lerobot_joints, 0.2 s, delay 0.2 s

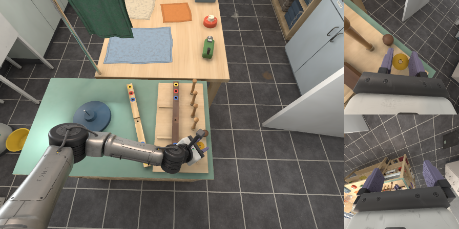R joints 125 24 61 122 -115 -84 129, 38 -608 479, 7 -12 -99, -97 20 -10, 94. L joints 54 18 -103 110 3 -47 -116, 379 -112 74, 43 -67 -61, -84 -54 0, 38. Torso joints 752. Base. Head 2 66. Camera 219 2 738, 41 1 -91, 3 -100 0
{"right_j1.pos": 124.8, "right_j2.pos": 24.4, "right_j3.pos": 61.2, "right_j4.pos": 121.9, "right_j5.pos": -115.1, "right_j6.pos": -84.2, "right_j7.pos": 128.6, "right_grip.pos": 100, "left_j1.pos": 53.7, "left_j2.pos": 18.2, "left_j3.pos": -102.9, "left_j4.pos": 109.7, "left_j5.pos": 2.8, "left_j6.pos": -47.3, "left_j7.pos": -116.5, "left_grip.pos": 41, "t1.pos": 752.2, "forward.pos": 0.0, "left.pos": 0.0, "turn_left.pos": 0.0, "pan.pos": 2.0, "tilt.pos": 66.0}

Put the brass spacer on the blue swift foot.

{"right_j1.pos": 124.8, "right_j2.pos": 24.4, "right_j3.pos": 61.2, "right_j4.pos": 121.9, "right_j5.pos": -115.1, "right_j6.pos": -84.2, "right_j7.pos": 128.6, "right_grip.pos": 100, "left_j1.pos": 52.1, "left_j2.pos": 30.9, "left_j3.pos": -99.4, "left_j4.pos": 120.0, "left_j5.pos": -1.9, "left_j6.pos": -54.1, "left_j7.pos": -111.0, "left_grip.pos": 0, "t1.pos": 752.2, "forward.pos": 0.0, "left.pos": 0.1, "turn_left.pos": 0.0, "pan.pos": 1.9, "tilt.pos": 66.0}
